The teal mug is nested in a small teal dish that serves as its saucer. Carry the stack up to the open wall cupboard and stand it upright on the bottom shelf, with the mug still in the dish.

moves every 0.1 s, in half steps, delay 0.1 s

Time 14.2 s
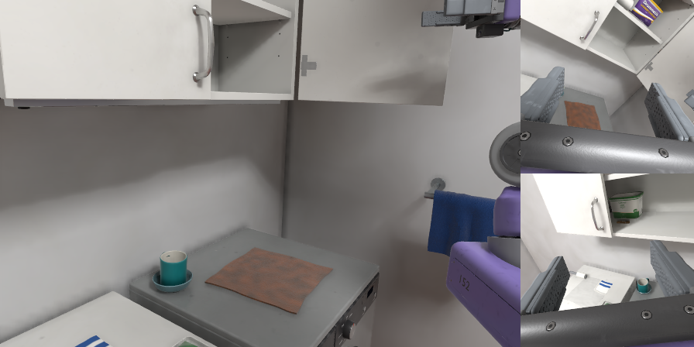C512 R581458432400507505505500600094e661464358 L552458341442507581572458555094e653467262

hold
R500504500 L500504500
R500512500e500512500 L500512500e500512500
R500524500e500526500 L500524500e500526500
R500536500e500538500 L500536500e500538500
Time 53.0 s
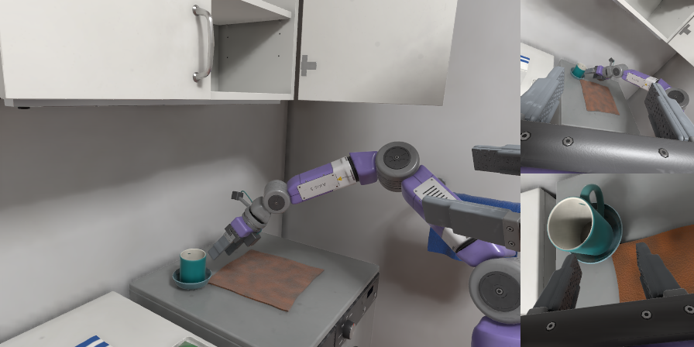C512 R477605482434573517549525583050e584534457 L552518341442507581572458555094e654528263

R505502525492520519471
R499506522492516515500
R494510515495512509500
R491512511499506506500
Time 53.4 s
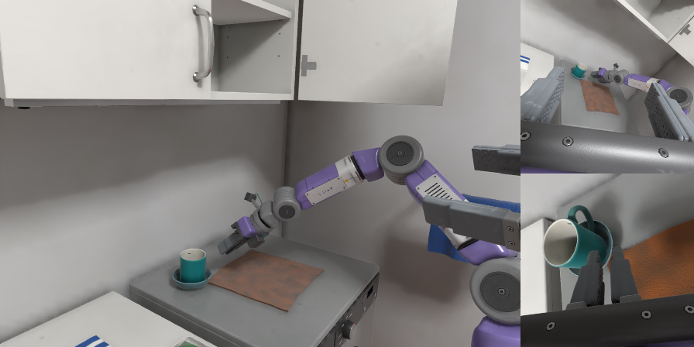C512 R478606487428566522556536574014e583532454 L552518341442507581572458555094e654528263

R493506505
hold
hold
hold
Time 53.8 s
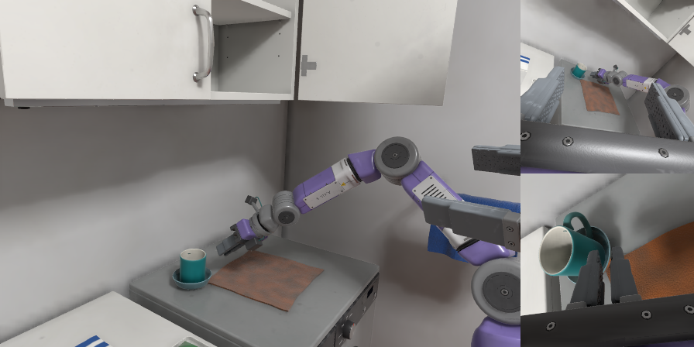C512 R477607488427564523557537574014e582533453 L552518341442507581572458555094e654528263

R492506501
R485514504
R473524509498502500500
R462532512
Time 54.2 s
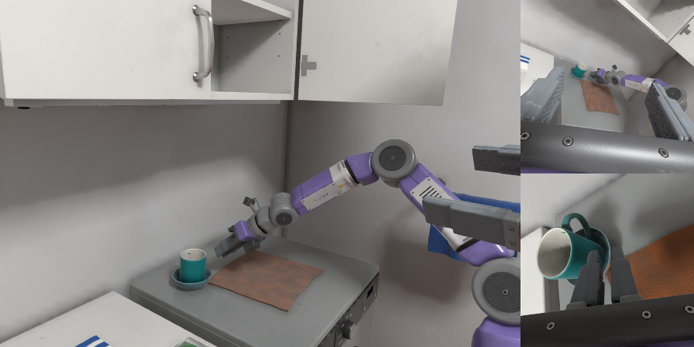C512 R474610489427565523557538573014e579536454 L552518341442507581572458555094e654528263

R458542511
R461544508
R469538504
R480528502
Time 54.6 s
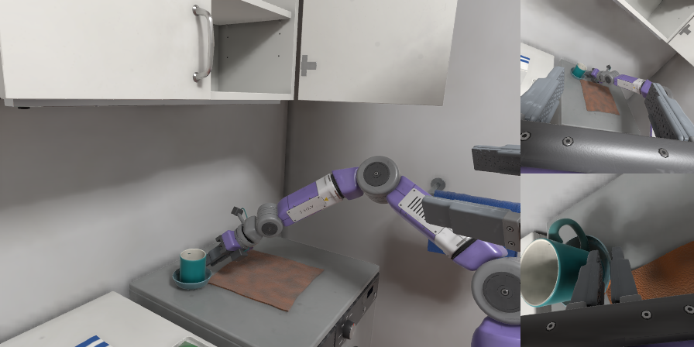C512 R466619491428565523557538573014e572547456 L552518341442507581572458556094e654528263

R488520501
R490516499
hold
hold
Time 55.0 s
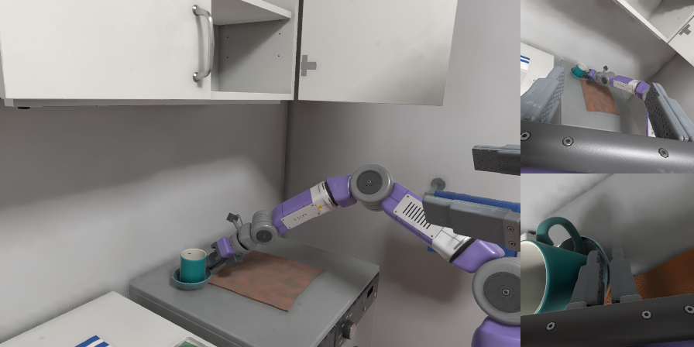C512 R464622491427565524557538573014e570550456 L552518341442507581572458556094e654528263

hold
R500500500500500500486
hold
hold
hold
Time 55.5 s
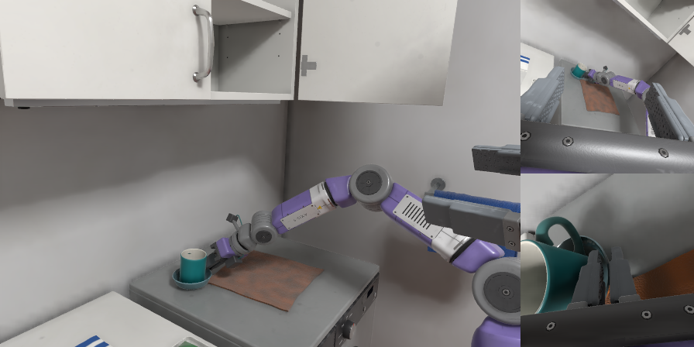C512 R464622490427565524557538573005e569550456 L552518341442507581572458555094e654528263

R500502500
hold
hold
R500498500
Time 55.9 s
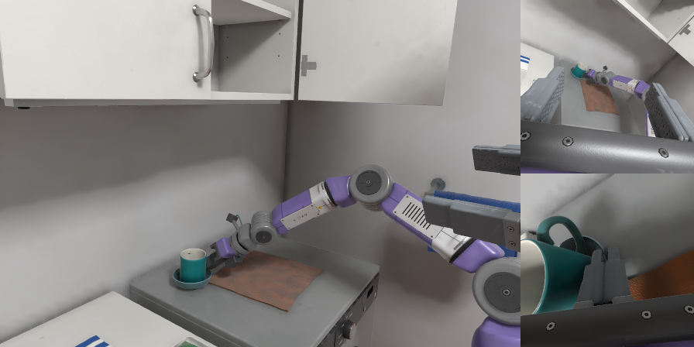C512 R464622490428565524557537573005e569550456 L552518341442507581572458555094e654528263

R500492500
R500482500
R500472500
R498470500
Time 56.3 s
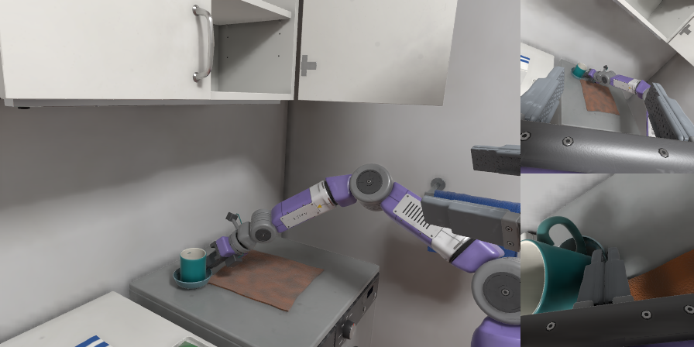C512 R464620491428565524558537573005e570549456 L552518341442507581572458556094e654528263

R500478498
R500488498
R500494498498500504500
hold
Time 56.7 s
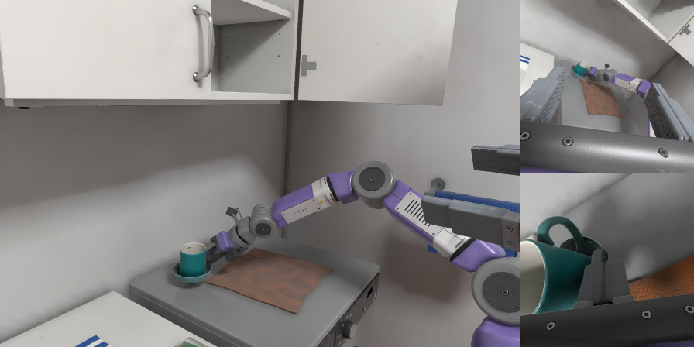C512 R464617490428565524557537573005e571548456 L552518341442507581572458555094e654528263

hold
hold
R502490500e500490498 L500494498e500494500
R502478500e500478498 L500482500e500482500
R500464498e502466500 L502468500e500468500
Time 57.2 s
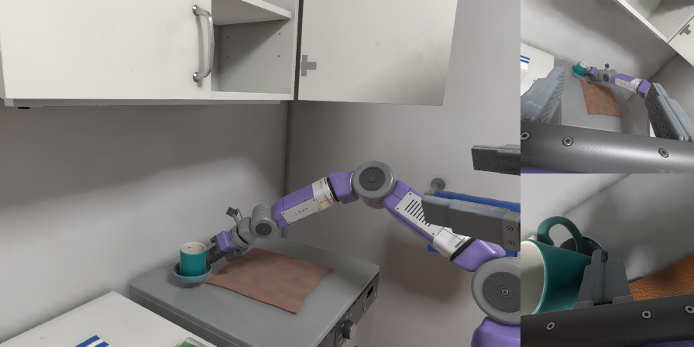C512 R464617491428565524557538573005e571546456 L552517341442507581572458556094e653526263

R500454498e502460502 L502458500e500460500
R500446500e506456503 L502450498e502456504
R500446500e506456503 L500450498e502456504
R500452498e504458502 L500456500e500458502
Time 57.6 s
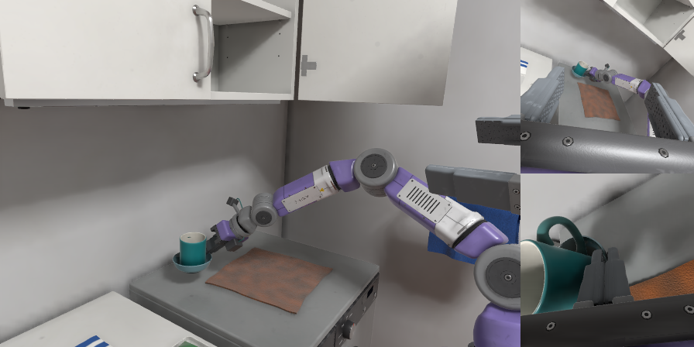C512 R464607491428565524557538573005e571537456 L552507341442507581572458556094e654517264

R502456500e502458502 L500460500e500460500
R502456500e502458502 L502460498e500460500
R500454500e502458502 L502458498e500458500
R500454498e502458502 L502458498e500458500
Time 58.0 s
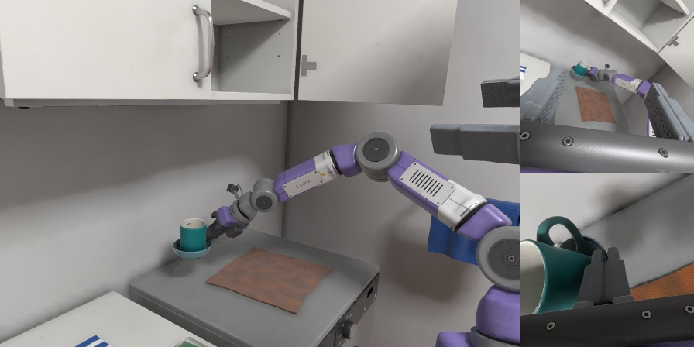C512 R464598491427565524557538573005e571528456 L552498341442507581572458555094e654508264

R500456498e502458502 L500458500e500458500
R502458498e502458500 L500460500e500460498
R502458498e502460500 L500462500e500460498
R500458498e502460502 L502462498e500460500
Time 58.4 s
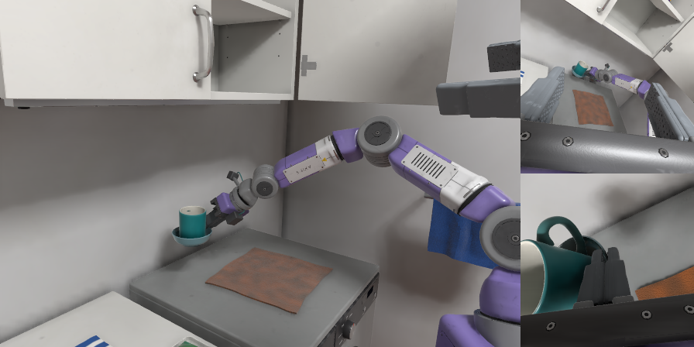C512 R464589491428565524557538573005e571519456 L552489341442507581572458556094e654499264

R500456500e502458502 L502458498e500458500
R502454500e502456502 L502456498e500458498
R500458498e500458500 L500462500e498460496
R500470498e498464500 L500474500e499466494
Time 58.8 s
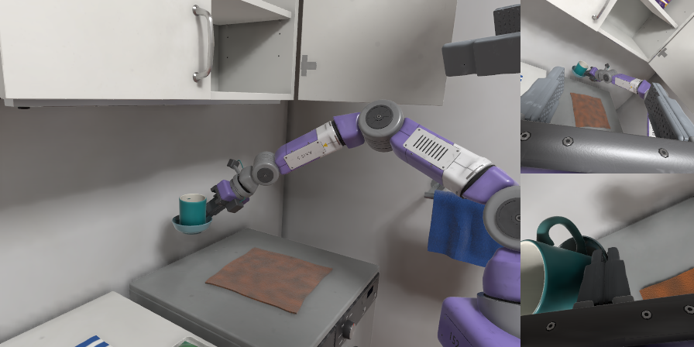C512 R464580491427565524557538573005e571510456 L552480341442507581572458556094e654490263

R500484498e498482502 L500486500e498480496
Re500494502
hold
hold
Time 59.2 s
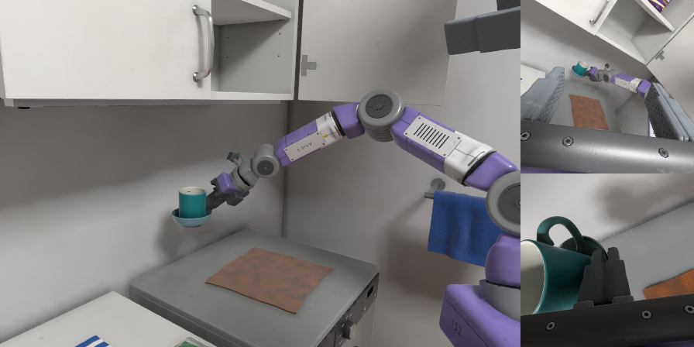C512 R464578491428565524557538573005e571507456 L552478341442507581572458555094e653488263

hold
R502494500
R508492499
R515486496
R525476491500498502500 L502500498
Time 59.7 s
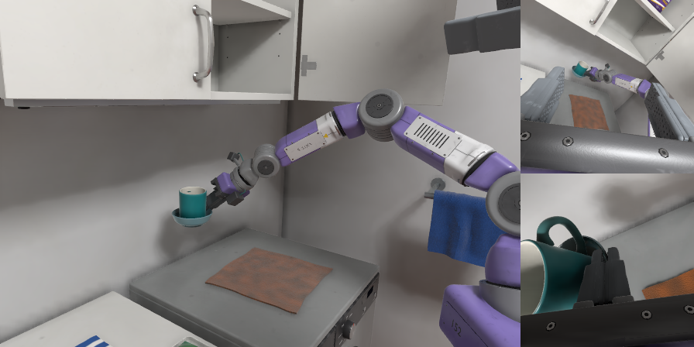C512 R465577490428565524557538573005e572506456 L552478341442507581572458556094e653488263

R538466488
R554458486
R565450481
R575442477
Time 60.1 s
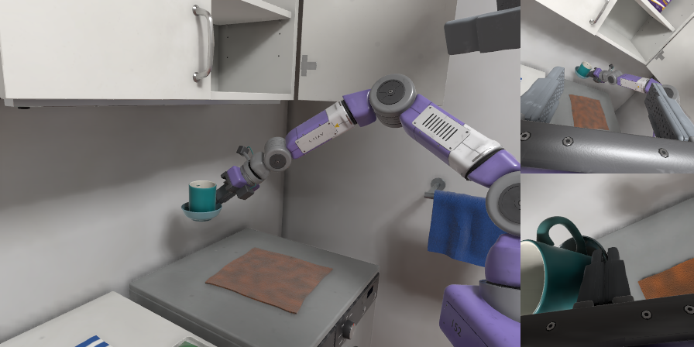C512 R474570488427564523556537574005e580493453 L552478341442507581572458555094e653488263

R582436473
R584434472498502502500
R582432469498506502500
R578430469500508500500
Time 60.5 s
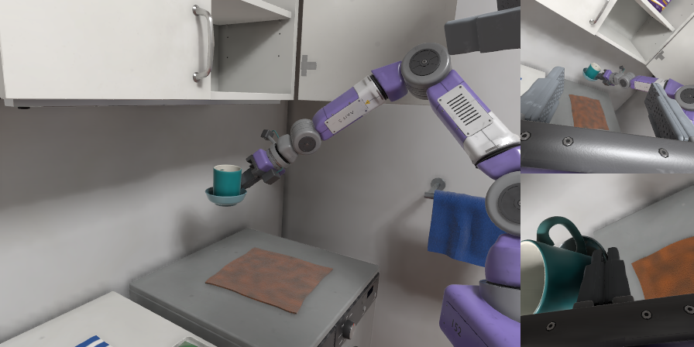C512 R491557483427564524557538573005e596478445 L552478341442507581572458555094e653488263

R572426468500510500500
R570422470498514502500
R566418469498516502500
R562416469498518500500
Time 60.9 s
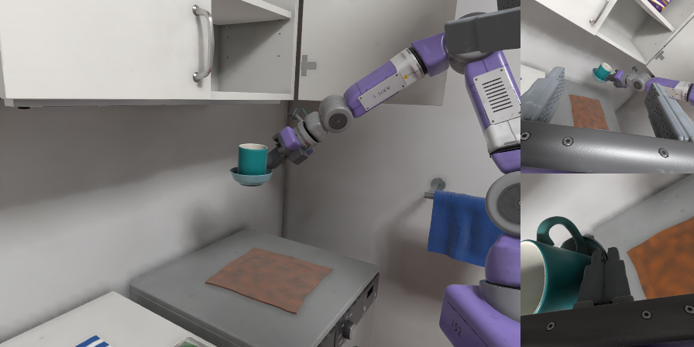C512 R507541477429564530563538568005e612467432 L552478341442507581572458555094e653488263

R556412468498520500500
R554408470498524502500
R549404474500526502500
R543400479500526502500
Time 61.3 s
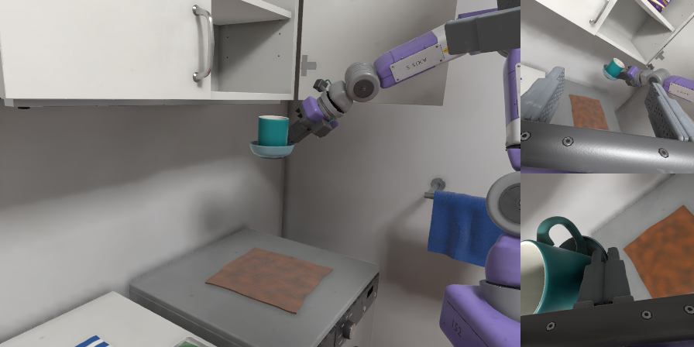C512 R519522470435564541573538557005e626462420 L552478341442507581572458555094e653488263

R536396484498528502500
R527394491498530502500
R521396496500530502500
R512406501500528502500
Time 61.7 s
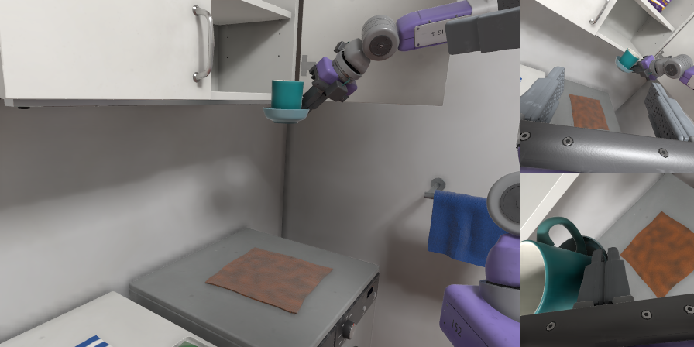C512 R526501468445565553583537540005e630462415 L552478341442507581572458555094e653488263

R501420508500524502500
R488440515500518502500
R477460522500514502500
R462478530
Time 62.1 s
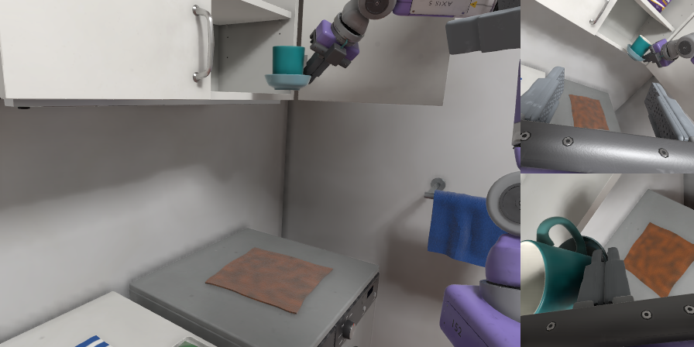C512 R526486470455565561589537526005e623462419 L552478341442507581572458556094e654488263

R449492536
R441500539
R439502541
R439502541
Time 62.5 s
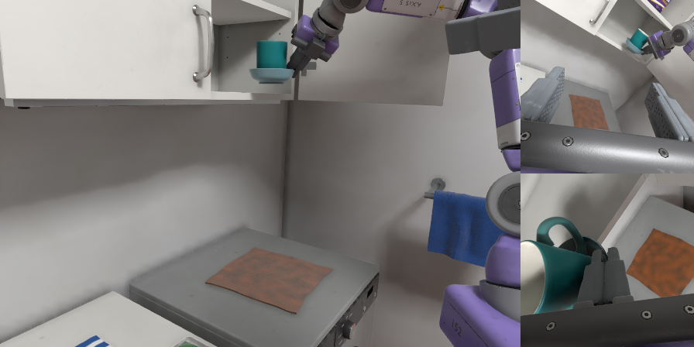C512 R515485478456565562590537524005e610466429 L552478341442507581572458556094e654488263

R439500539
R441502539
R441504539
R447506536
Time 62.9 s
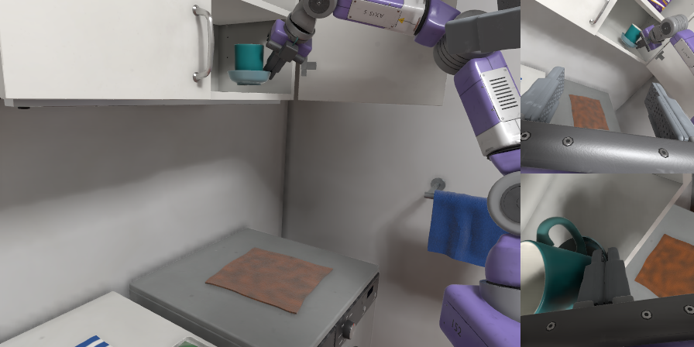C512 R502486487456565562590537524005e595473438 L552478341442507581572458556094e654488263

R456506529
R472502519
R483500510
hold
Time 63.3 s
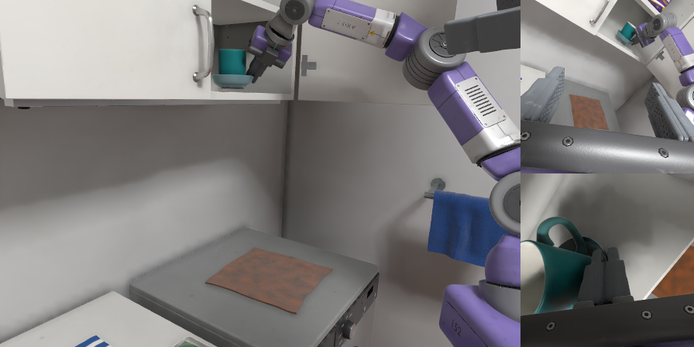C512 R493488493456565562590537525005e586479440 L552478341442507581572458556094e654488263

R500496502
hold
hold
hold
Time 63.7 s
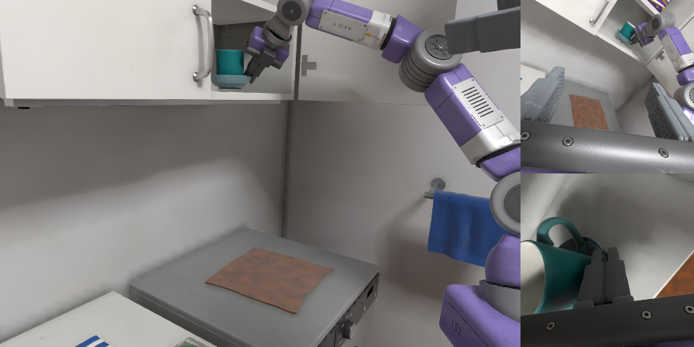C512 R493488493456565562589537525005e586479440 L552478341442507581572458556094e654488263

R500500498
R500504498502500502500
R500506498
R500506498
R500506498
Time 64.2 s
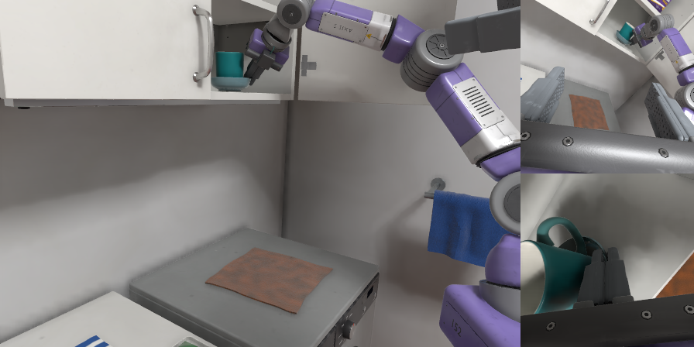C512 R492490493456564563589537525005e587478440 L552478341442507581572458556094e654488263

R502508500
R500512500
R500498500500500502500
R500498500498500500500
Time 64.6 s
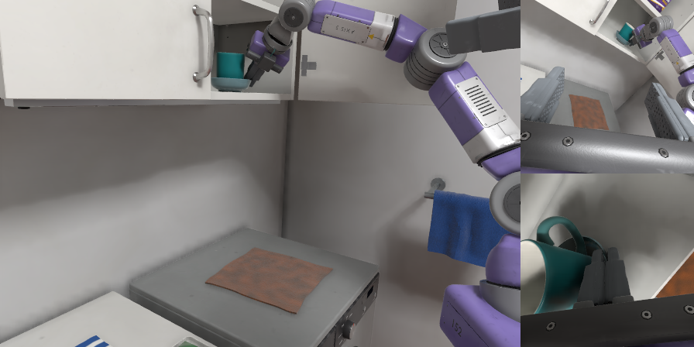C512 R493490493455563563589539525005e588478440 L552478340442507581572458555094e653488263

hold
hold
hold
hold
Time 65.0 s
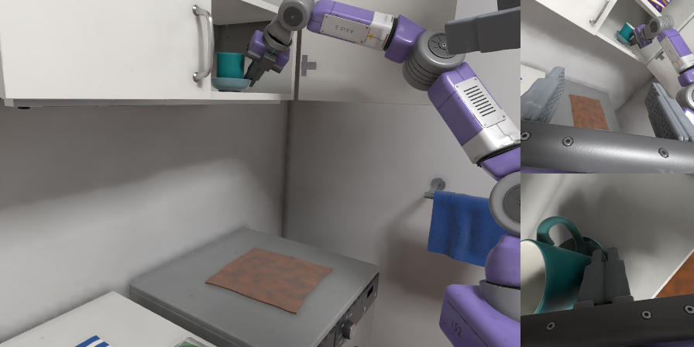C512 R493490493455564562589538525005e588478440 L552478341442507581572458555094e654488263

R498500500500500498510
R498500500500500498509
hold
hold
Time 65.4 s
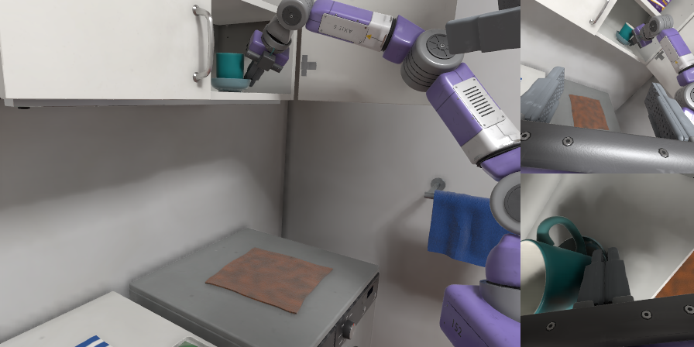C512 R492490493456565562590537525010e587478440 L552478341442507581572458555094e654488263

R500500500
hold
R500498498
R504494496
R511488491
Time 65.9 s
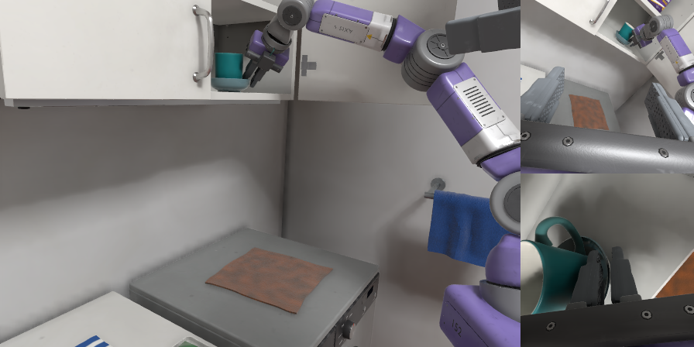C512 R493490493456564562589537525014e587478440 L552478341442507581572458555094e654488263

R516480488
R518478482
R525478473
R534482464
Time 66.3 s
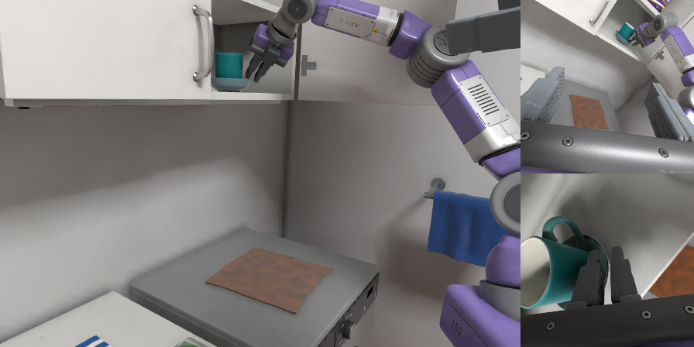C512 R496486490456564562589538525014e591475438 L552478341442507581572458555094e653488263

R550488453
R559496444500500500540
R557500446500500500540
R548500455500500500540
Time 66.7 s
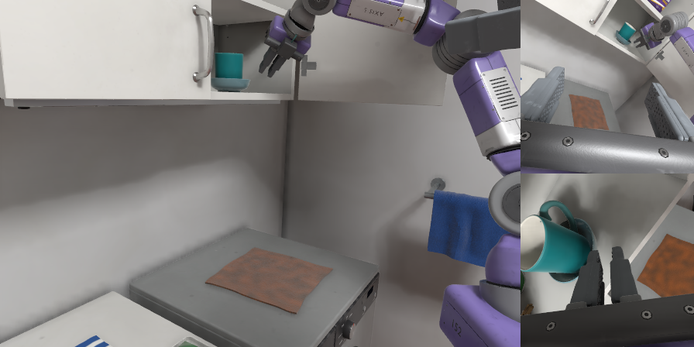C512 R507484479455564563589538525014e606467432 L552478341442507581572458555094e653488263

R532502469498500500540
R518502482498500500540
R509502493500500498536
hold
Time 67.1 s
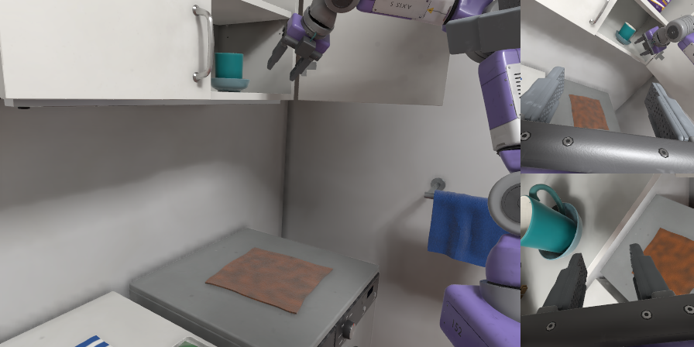C512 R513484473455564563589538525065e612465428 L552478341442507581572458555094e653488263

hold
hold
hold
hold
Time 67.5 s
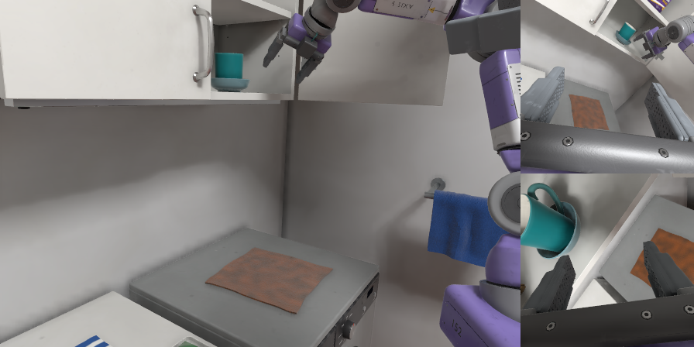C512 R513484473456564563589537525080e611465428 L552478341442507581572458555094e654488263

hold
hold
hold
hold
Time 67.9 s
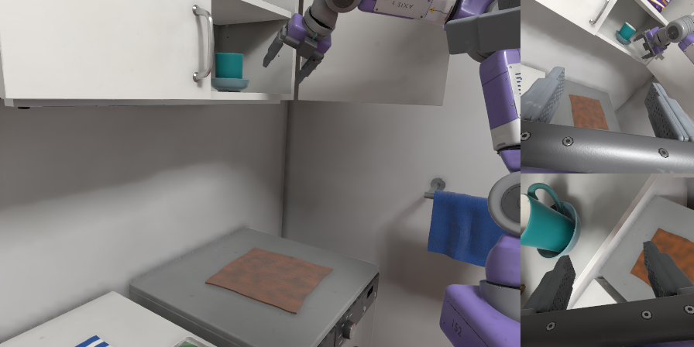C512 R513484473456564563589537525080e611465428 L552478341442507581572458555094e654488263

hold
hold
hold
hold
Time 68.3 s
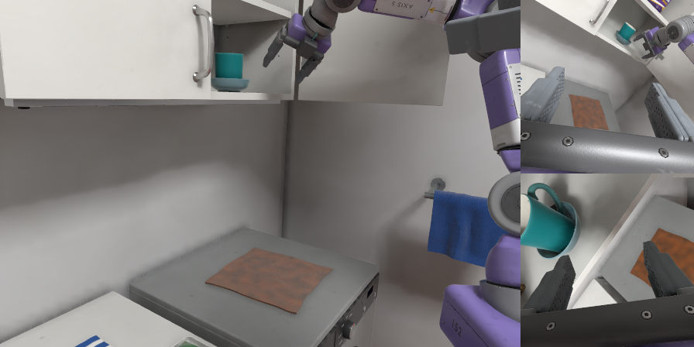C512 R513484473456564563589537525080e611465428 L552478341442507581572458555094e654488263

done
